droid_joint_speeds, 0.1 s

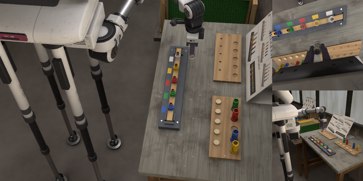R joints -74 106 68 119 65 100 129, 615 70 1065, 0 0 -100, -2 100 0, 23. Torso joints 619. Base. Camera 683 -1177 2352, -16 60 -78, 98 18 -7

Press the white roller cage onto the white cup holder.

[-0.79, 0.07, 0.02, 0.31, -0.09, -0.18, 0.50, 0.88, -0.008, 0.000, 0.000, 0.00]
